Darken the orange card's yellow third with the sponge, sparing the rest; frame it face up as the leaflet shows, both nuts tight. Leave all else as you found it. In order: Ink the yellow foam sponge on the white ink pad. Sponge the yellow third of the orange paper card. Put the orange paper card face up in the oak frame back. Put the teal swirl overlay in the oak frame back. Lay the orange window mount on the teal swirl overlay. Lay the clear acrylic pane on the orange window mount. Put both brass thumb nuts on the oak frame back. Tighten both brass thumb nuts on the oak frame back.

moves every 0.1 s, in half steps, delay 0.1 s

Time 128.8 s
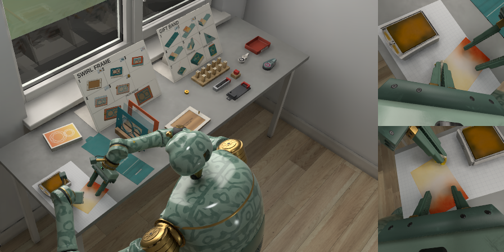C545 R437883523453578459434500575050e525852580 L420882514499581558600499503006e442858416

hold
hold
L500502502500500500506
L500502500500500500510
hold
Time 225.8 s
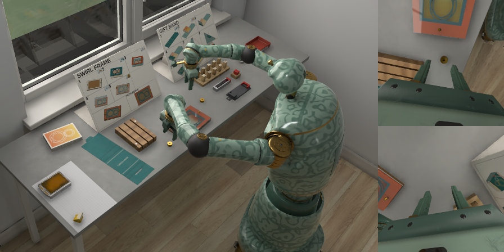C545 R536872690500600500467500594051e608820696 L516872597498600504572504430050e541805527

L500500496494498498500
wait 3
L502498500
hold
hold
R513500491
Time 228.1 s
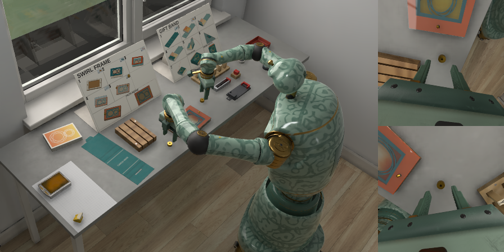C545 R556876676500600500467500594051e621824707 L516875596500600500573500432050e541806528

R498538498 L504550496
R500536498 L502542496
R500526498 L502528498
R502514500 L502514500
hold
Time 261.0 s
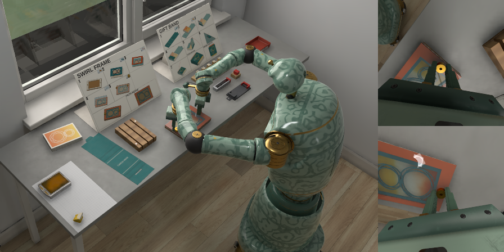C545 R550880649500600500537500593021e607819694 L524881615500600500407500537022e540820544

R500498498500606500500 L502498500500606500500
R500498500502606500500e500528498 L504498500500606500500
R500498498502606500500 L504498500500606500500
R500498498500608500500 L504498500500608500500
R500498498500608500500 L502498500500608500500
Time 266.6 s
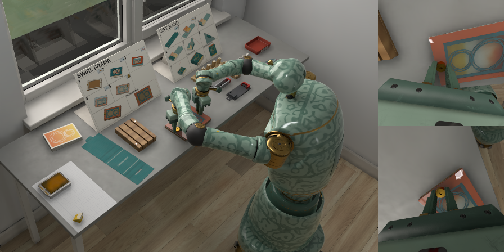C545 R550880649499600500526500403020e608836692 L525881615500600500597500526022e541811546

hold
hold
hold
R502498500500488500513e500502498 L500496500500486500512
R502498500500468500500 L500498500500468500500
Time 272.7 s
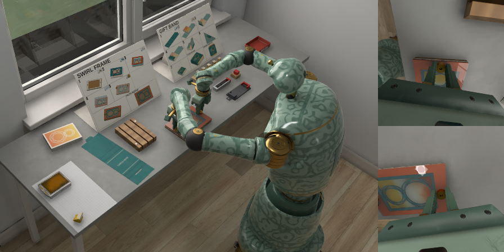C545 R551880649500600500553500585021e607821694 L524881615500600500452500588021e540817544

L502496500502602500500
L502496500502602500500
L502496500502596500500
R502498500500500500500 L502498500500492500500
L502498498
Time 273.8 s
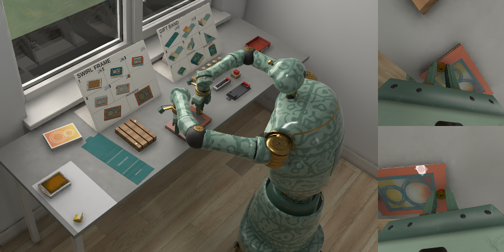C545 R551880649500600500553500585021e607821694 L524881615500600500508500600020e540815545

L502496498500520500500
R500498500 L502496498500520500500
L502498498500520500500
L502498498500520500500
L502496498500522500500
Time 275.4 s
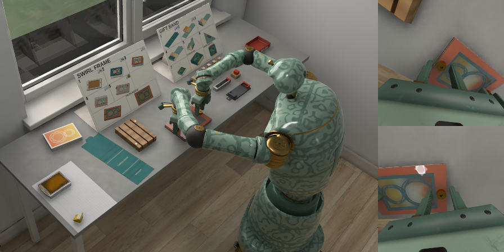C545 R551879649501600500553500585042e607819694 L525880615500600500534500594042e540813545

R504452498502500504500 L504450494502500504500
R508442497503500508500 L505438488503500508500
R515440493507500515500 L508436479505500514500
R521444492508500521500 L512438471508500521500
R525450488510500525500 L515440463512500527500
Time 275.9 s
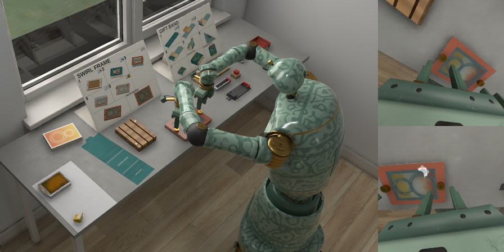C545 R553865648492600504553501585042e610811697 L526865612491600503534500594042e541804536

R529454486514500529500 L515444457514500529500
R531456486516500531500 L515446455514500531500
R531456486514500531500 L515446455512500531500
R529460488512500527500 L515450459512500527500
R525466492510500523500 L513458467510500523500
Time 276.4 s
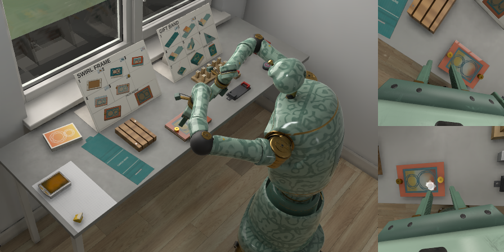C545 R561853645464592515552507585042e615803700 L530850601464592516535498594042e545797518

R517476493507500515500 L510470477507500517500
R510484495505500508500 L507480484503500510500
R504492498504500504500
hold
R502500500
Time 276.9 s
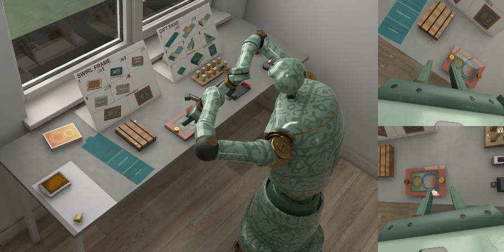C545 R564848643454587519551508586042e615800700 L532845596454586520535497594042e547795513

hold
hold
hold
hold
hold
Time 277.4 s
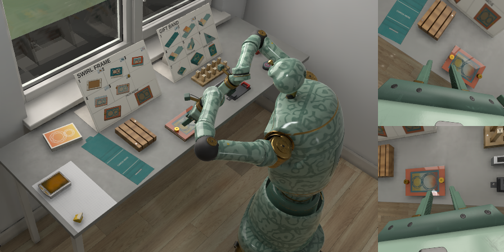C545 R564848643454587519551508586042e615800700 L532845596454587520535497594042e546795513

hold
hold
hold
hold
hold
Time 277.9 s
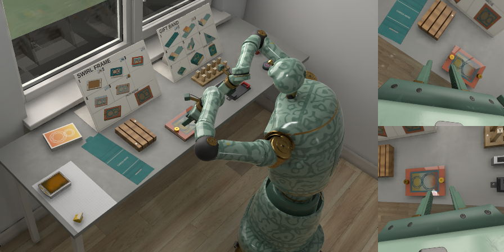C545 R564848643454587519551508586042e615800700 L532845596454587520535497594042e546795513

done
